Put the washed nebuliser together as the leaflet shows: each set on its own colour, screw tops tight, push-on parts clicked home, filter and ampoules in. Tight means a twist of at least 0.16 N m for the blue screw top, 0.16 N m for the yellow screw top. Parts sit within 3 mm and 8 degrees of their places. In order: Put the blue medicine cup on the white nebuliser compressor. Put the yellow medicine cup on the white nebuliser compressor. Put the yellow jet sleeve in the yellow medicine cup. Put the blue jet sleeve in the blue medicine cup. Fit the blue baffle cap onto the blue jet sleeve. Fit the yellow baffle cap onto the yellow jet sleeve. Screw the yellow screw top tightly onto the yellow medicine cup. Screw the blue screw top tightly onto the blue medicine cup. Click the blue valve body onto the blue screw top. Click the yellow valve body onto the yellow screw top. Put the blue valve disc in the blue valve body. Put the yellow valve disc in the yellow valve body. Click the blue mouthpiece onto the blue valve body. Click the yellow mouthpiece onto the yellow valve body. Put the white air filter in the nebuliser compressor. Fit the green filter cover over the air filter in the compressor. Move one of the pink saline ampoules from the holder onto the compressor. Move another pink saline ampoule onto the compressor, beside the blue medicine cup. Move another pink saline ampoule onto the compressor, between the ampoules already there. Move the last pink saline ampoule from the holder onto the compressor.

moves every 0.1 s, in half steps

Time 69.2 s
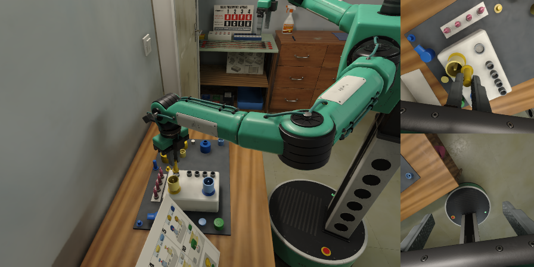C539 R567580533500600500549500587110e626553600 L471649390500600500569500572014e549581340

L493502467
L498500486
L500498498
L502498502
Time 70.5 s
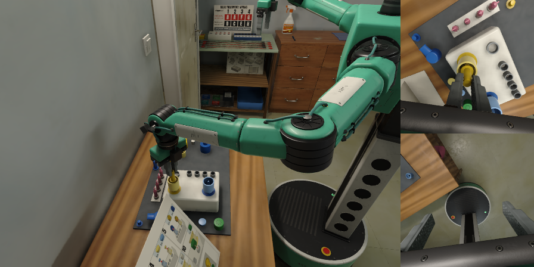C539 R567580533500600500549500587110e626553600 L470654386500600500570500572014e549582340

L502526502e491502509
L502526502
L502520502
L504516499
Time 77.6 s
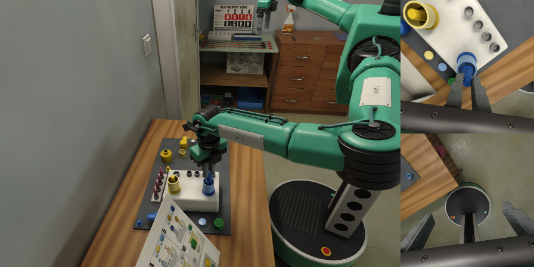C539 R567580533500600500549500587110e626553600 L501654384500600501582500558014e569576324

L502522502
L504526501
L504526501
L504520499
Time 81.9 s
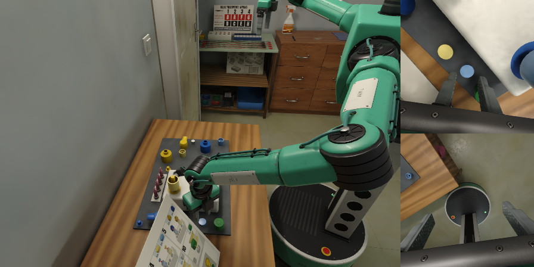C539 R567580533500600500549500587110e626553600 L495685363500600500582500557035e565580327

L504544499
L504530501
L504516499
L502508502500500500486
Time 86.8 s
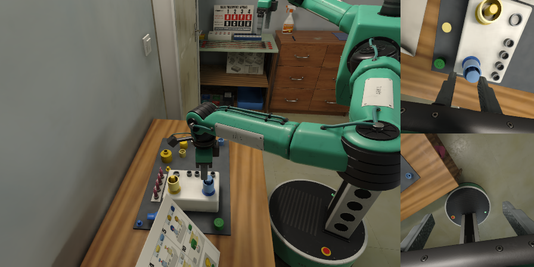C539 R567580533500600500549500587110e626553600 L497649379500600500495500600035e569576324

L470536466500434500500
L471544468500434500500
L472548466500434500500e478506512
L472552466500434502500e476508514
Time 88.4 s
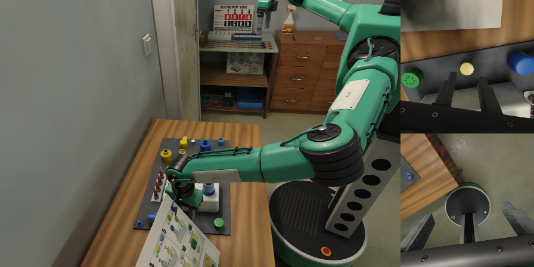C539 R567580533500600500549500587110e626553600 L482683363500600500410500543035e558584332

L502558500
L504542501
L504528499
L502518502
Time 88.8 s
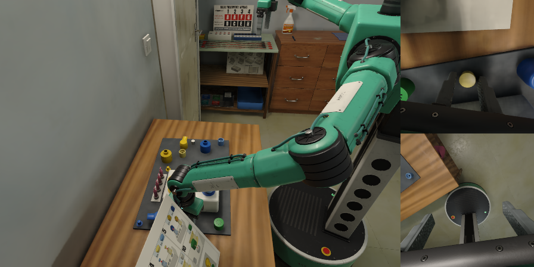C539 R567580533500600500549500587110e626553600 L482693363500600500410500543035e555587335

L502508502500500502486
L502500500
hold
L502498500
L502496500
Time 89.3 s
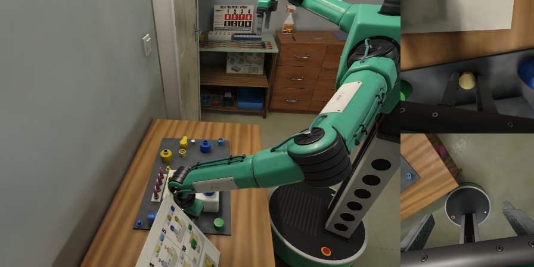C539 R567580533500600500549500587110e626553600 L482693363500600500410500543026e555588335

L502486500
L502468502
L501428504
L499392508
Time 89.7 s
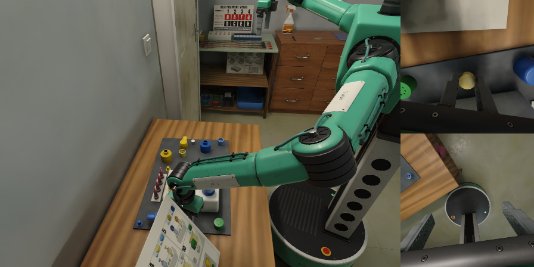C539 R566580533500600500549500587110e626553600 L482689363500600500410500543026e557585333

L496374515
L490376526500500498500
L481388545
L471404563e467492523
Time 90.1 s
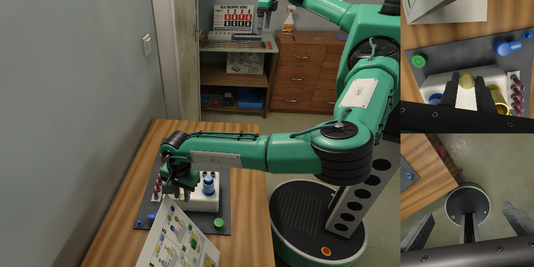C539 R567580533500600500549500587110e626553600 L479661368500600500410500543026e560580331

L463438577
L462470581500498500500
L474496565
L482504543
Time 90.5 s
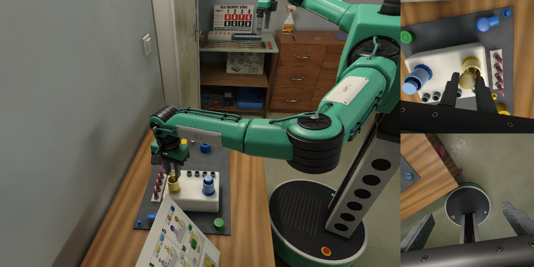C539 R566580534500600500549500587110e626553600 L471653384501600500409501542026e551581339

L493504519
L501502506
hold
hold
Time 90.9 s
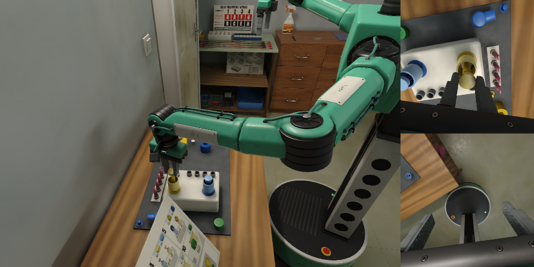C539 R567580533500600500549500587110e626553600 L470654386500600500409500542026e549582340

hold
L504508499
L504516499
L504520499
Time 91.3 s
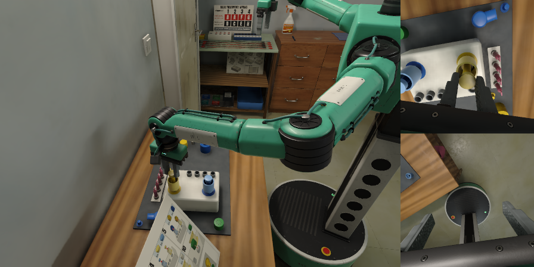C539 R567580533500600500549500587110e626553600 L470657386500600500409500542026e549582340

L504518499
L504516501
L502514502
hold
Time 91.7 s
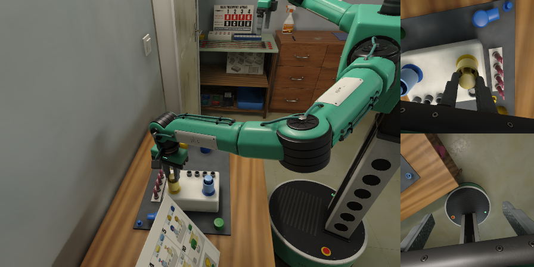C539 R567580533500600500549500587110e626553600 L470661386500600500409500542026e548583341

hold
hold
L504500499500500500514
L504500499500500500509
hold
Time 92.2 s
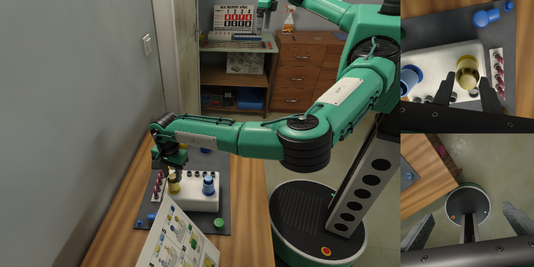C539 R567580533500600500549500587110e626553600 L470661386501600500409500542035e549584341

hold
L502492502
L502474502
L501456506
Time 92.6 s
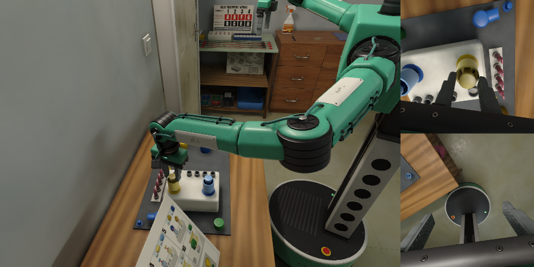C539 R567580533500600500549500587110e626553600 L470659386500600500409500542035e549583341

L496456527
L488472554498500500507
L479498588e450508558
L473524611500500500509e439516578
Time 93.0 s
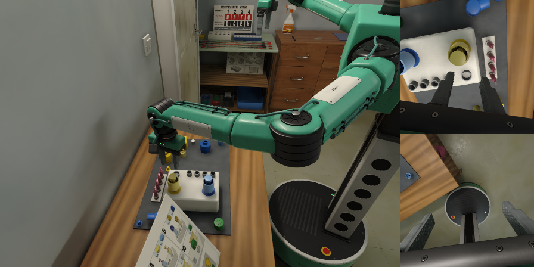C539 R567580533499600500549500587110e626553600 L467654397500600499409501542042e544583347

L470538618
L471546616500502502507
L473550613
L475550611
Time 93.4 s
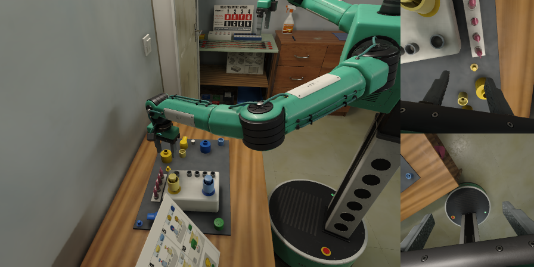C539 R566580533500600500549500587110e626553600 L460664421500600500409500542057e532589365

L476550605
L478544592
L484534569e480520580
L492520542
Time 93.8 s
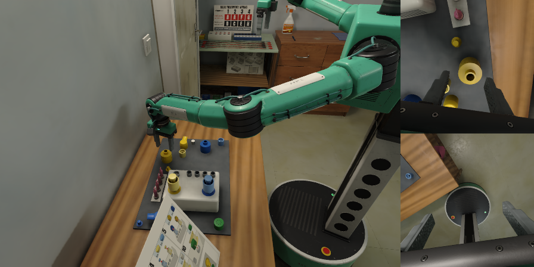C539 R566580534500600500549500587110e626553600 L455673440500600500409500542057e526595385

L497504517
L503500504
hold
hold
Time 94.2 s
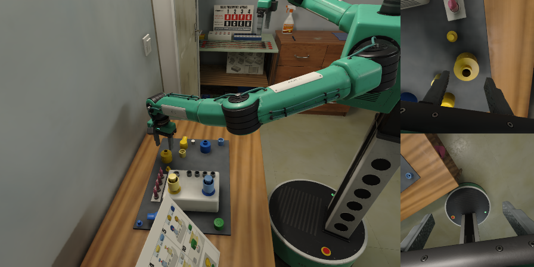C539 R567580533500600500549500587110e626553600 L454675443500600500409500543057e525596387

L504524499
L506550499
L506556501
L504544501
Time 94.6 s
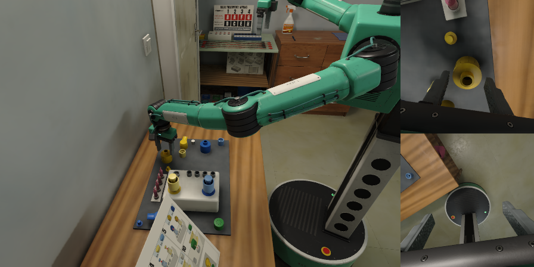C539 R567580533500600500549500587110e626553600 L455684443500600500410500543057e526600390

L504532499500500500500
L504524499
L502512502
L502504500500500500482
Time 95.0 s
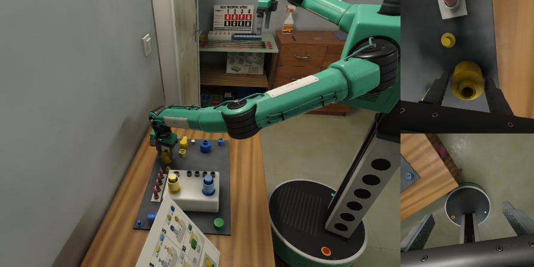C539 R567580533500600500549500587110e626553600 L455689443500600500410500543057e526603392

hold
hold
hold
hold
L504486499
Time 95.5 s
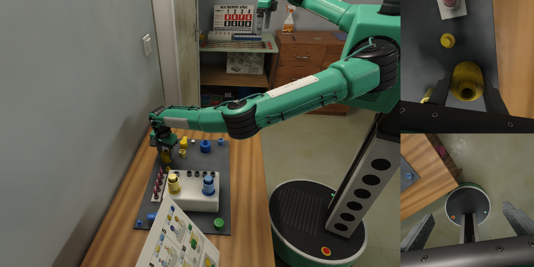C539 R567580533500600500549500587110e626553600 L455690443500600500410500543048e526604392

L504468497
L506430487500496500500e496462474
L510396472500490500500
L516388449500480500500
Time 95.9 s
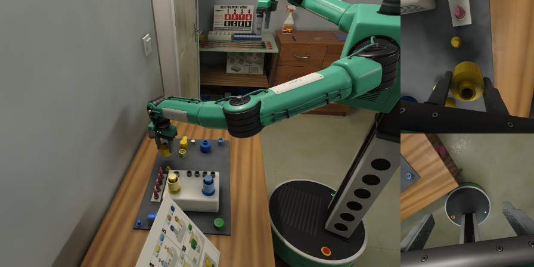C539 R567580533500600500549500587110e626553600 L456674439500600500407500538048e526596384

L523400428500474500500
L526414409500468500500
L527426399500464498500
L530438392500460498500e538466417
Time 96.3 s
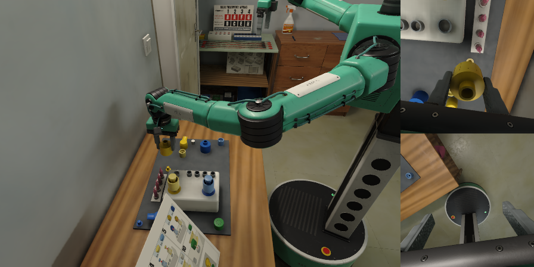C539 R567580533500600500549500587110e626553600 L461657419500600500401500515048e532588365

L532446390500460498500
L533456386500460500500
L533464388500460500500
L531478400500464500500
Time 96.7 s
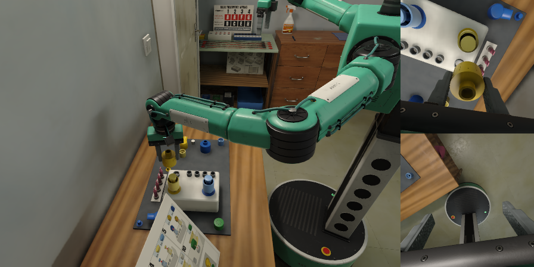C539 R567580533500600500549500587110e626553600 L468649395500600500401500485048e544582346

L524490421500472500500
L515500451498482500500
L509504478498492498500
hold
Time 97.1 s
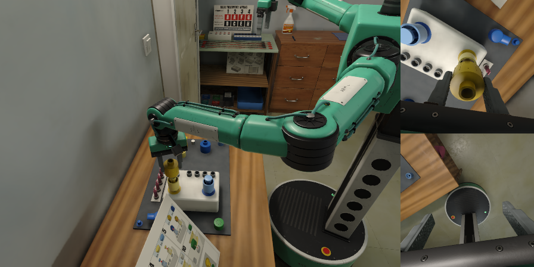C539 R567580533500600500549500587110e626553600 L470649386500600499404500474048e549581340

L502500500500498500500
hold
hold
hold
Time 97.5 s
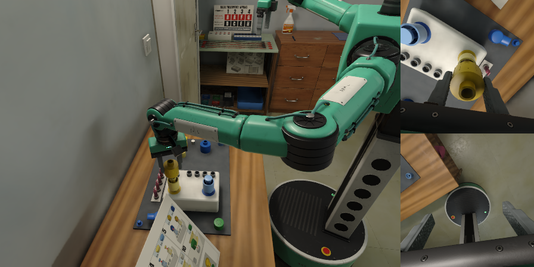C539 R567580533500600500549500587110e626553600 L470650386500600500404500473048e550581340

hold
L504506501
L504516501
L504524499
L502524500
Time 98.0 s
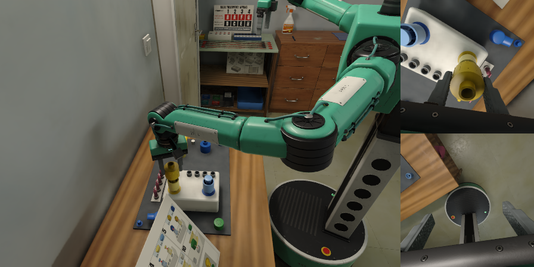C539 R567580533500600500549500587110e626553600 L470653386500600500404500473048e549582340

L504526501
L504524501
L502518500
L502512500500506500500
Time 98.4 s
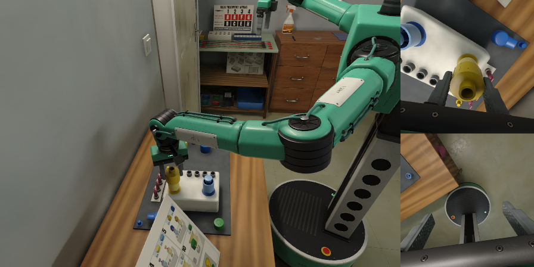C539 R567580533500600500549500587110e626553600 L470659386500600499404500473048e549583341

L504504501500530502500
L504498501502558502500e496494503
L504500501500586500500
L504500501500606500500
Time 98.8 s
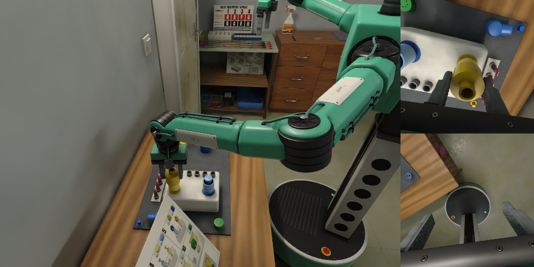C539 R567580533500600500549500587110e626553600 L470659386500600500400500503048e549583341

L504500501500612500500
L504500501500616500500
L504500501500616500500
L504500501500614500500e495498505
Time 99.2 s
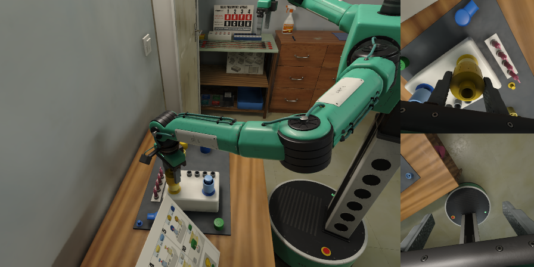C539 R567580533500600500549500587110e626553600 L470659386500600500443500582048e549583341

L504500501500616500500
L504500501500616500500
L504500501500616500500
L504500501500616500500
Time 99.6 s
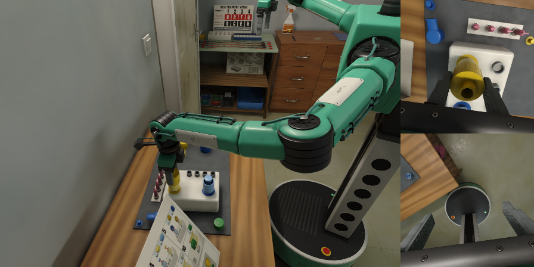C539 R567580533500600500549500587110e626553600 L470660386500600500525500597048e549583341

L504500501500618500500e495496505
L504500501500616500500
L504500501500616500500
L504500501500614500500
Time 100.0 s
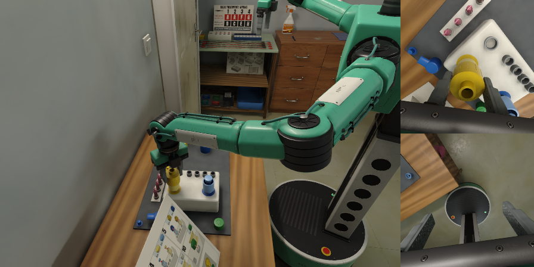C539 R567580533500600500549500587110e626553600 L470660386500600500585500553048e549583341

L504500501500616500500
L504500501500616500500
L504500501500616500500e495498505
L504500501500616500500
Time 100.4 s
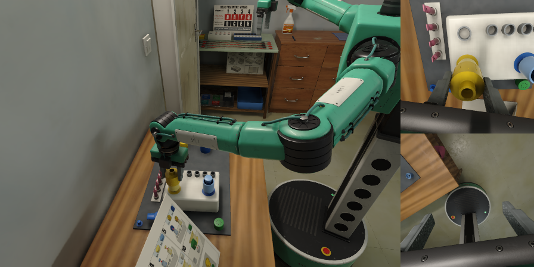C539 R567580533500600500549500587110e626553600 L470660386500600500592500461048e549583341

L504500501500616500500
L504500501500618500500
L504500501500616500500
L502500502500612500500e493498507
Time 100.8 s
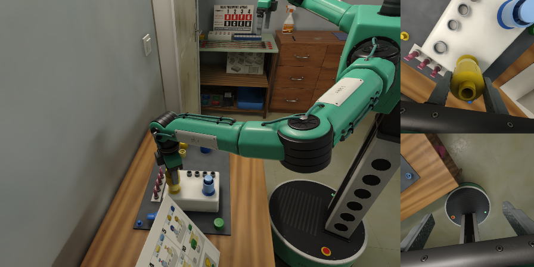C539 R567580533500600500549500587110e626553600 L470660386500600500531500405048e549583341

L502500502500596500500
L504500501500574500500
L504498501500544500500
hold
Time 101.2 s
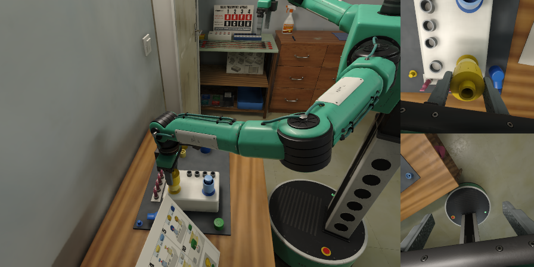C539 R567580533500600500549500587110e626553600 L470660386500600500476500403048e549583341

hold
hold
L502498502500500500514
L502498502500500500511
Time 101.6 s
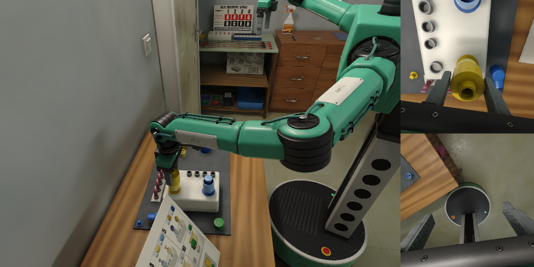C539 R567580533500600500549500587110e626553600 L470660386500600500475500403052e549583341

hold
hold
L504496499500484500500
L504496499500456500500
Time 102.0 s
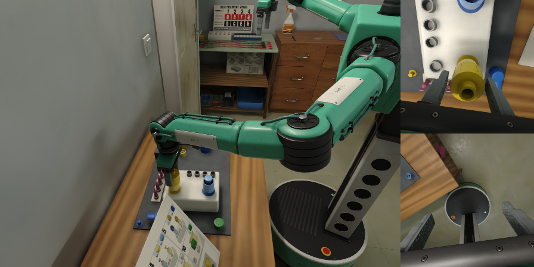C539 R567580533500600500549500587110e626553600 L470660386500600500483500401059e549583341

L504496501500426500500
L502496502500402500500
L502498502500388500500
L502498500500384500500e495494505
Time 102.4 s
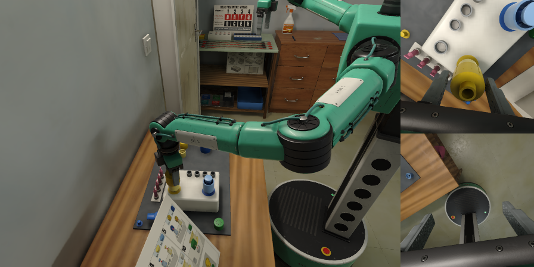C539 R567580533500600500549500587110e626553600 L470660386500600500554500416059e549584341

L504498499500382500500
L502496500500382500500
L504498501500384500500
L502498502500384500500
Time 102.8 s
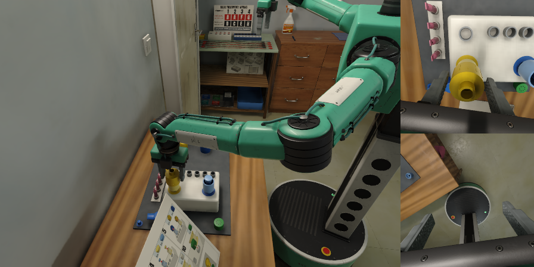C539 R567580533500600500549500587110e626553600 L470660386500600500597500476059e549583341

L502496502500384500500
L502496502500384500500
L504496501500382500500e495498505
L504498499500382500500
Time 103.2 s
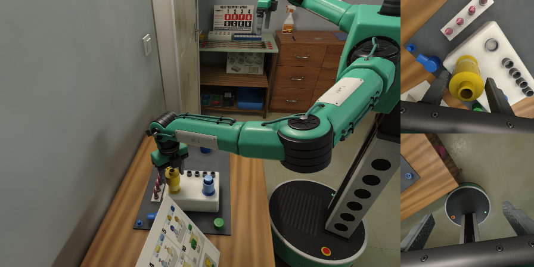C539 R567580533500600500549500587110e626553600 L470660386500600500574500567059e549583341

L502496500500394500500
L502498500500414500500
L502498502500442500480
L504498501500472500500
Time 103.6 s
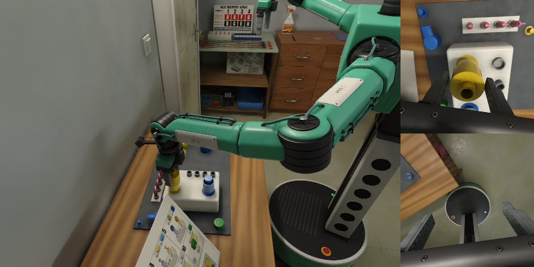C539 R567580533500600500549500587110e626553600 L470660386500600500528500596049e549583341

hold
L504496501
L504496501500514500500
L504498501500538500500
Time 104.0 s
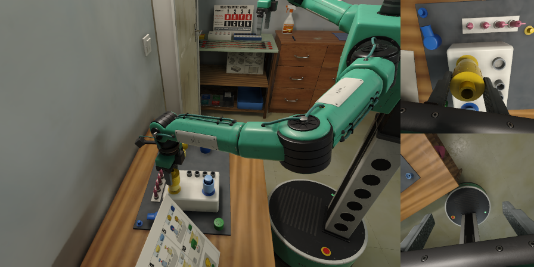C539 R566580533500600500549500587110e626553600 L470660386500600500534500594048e549584341

L504498501500564500500e491494507
L504498501500586500500
L504498501500598500500
L504498501500602500500
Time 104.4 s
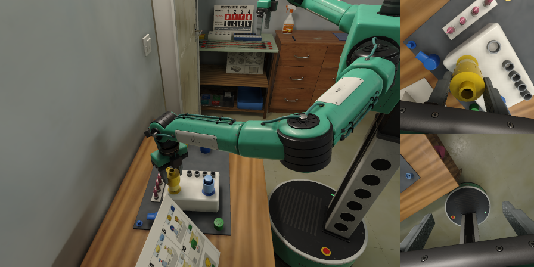C539 R567580533500600500549500587110e626553600 L470660386500600500583500555048e549583341

L504498501500604500500
L504498501500602500500
L504498501500600500500
L504498501500600500500
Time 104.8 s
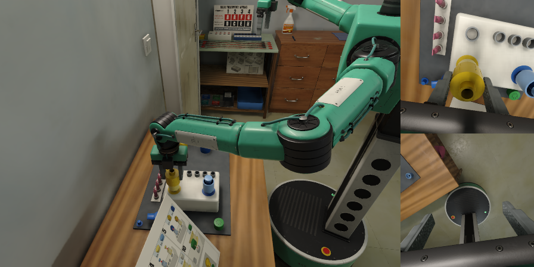C539 R567580533500600500549500587110e626553600 L470661386500600500599500483048e549583341

L504498501500602500500e497500505
L504498501500602500500
L504498501500602500500
L504498501500602502500
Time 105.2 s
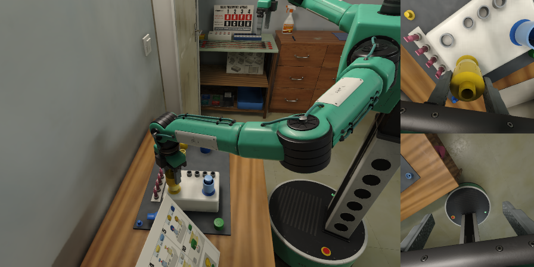C539 R567580533500600500549500587110e626553601 L470661386500600500560500420048e549583341

L502498502500586500500e497498505
L502498502500554500500
L502498502500528502500
L504498501500512502500
